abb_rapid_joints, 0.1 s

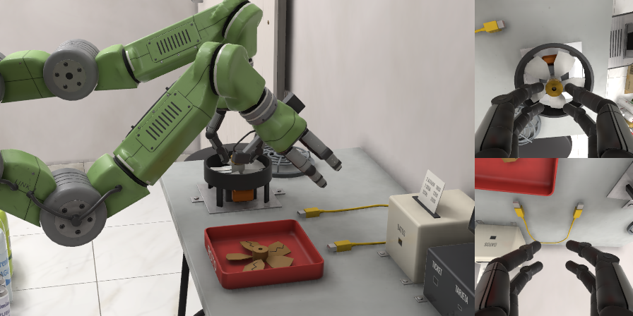R joints -4 17 26 92 36 -111 -54, 685 -151 119, 68 6 -73, -8 100 0, 37, tips 18 -27 147, 18 27 147, -18 27 147, -18 -26 146. L joints -16 26 59 29 118 150 122, 599 47 82, 0 0 -100, -98 21 0, 31, tips 18 24 147, 18 -23 147, -18 -24 147, -18 23 146. Torso joints 649. Base. Camera 211 -1291 609, 26 90 -36, 96 -28 0
T_ROB_R: MoveAbsJ [-4.3,17.0,25.6,92.1,36.4,-111.3,-53.9], vmax, fine, tool0;
T_ROB_R: g_MoveTo 37.2;
T_ROB_R: Set_thumb [18.5,-26.6,146.6];
T_ROB_R: Set_index [18.4,26.6,146.6];
T_ROB_R: Set_middle [-18.4,26.6,146.7];
T_ROB_R: Set_ring [-18.4,-26.3,146.2];
T_ROB_L: MoveAbsJ [-16.2,25.7,59.3,28.9,118.0,150.3,122.3], vmax, fine, tool0;
T_ROB_L: g_MoveTo 30.9;
T_ROB_L: Set_thumb [18.2,23.7,146.9];
T_ROB_L: Set_index [18.4,-23.2,146.7];
T_ROB_L: Set_middle [-18.4,-23.5,146.5];
T_ROB_L: Set_ring [-18.4,23.2,146.4];
Set_torso [648.9];
Set_base [0.0,0.0,0.0];

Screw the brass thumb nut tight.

T_ROB_R: MoveAbsJ [-4.3,17.4,25.6,92.2,36.7,-111.9,-53.6], vmax, fine, tool0;
T_ROB_R: g_MoveTo 37.0;
T_ROB_R: Set_thumb [18.5,-27.1,146.6];
T_ROB_R: Set_index [18.4,26.5,146.6];
T_ROB_R: Set_middle [-18.4,26.5,146.7];
T_ROB_R: Set_ring [-18.4,-25.6,146.2];
T_ROB_L: MoveAbsJ [-16.4,24.2,61.0,29.6,116.1,152.5,140.0], vmax, fine, tool0;
T_ROB_L: g_MoveTo 31.0;
T_ROB_L: Set_thumb [18.9,24.4,146.1];
T_ROB_L: Set_index [18.4,-23.7,146.6];
T_ROB_L: Set_middle [-18.4,-23.3,147.0];
T_ROB_L: Set_ring [-18.4,22.8,146.5];
Set_torso [646.2];
Set_base [-0.1,0.0,0.0];
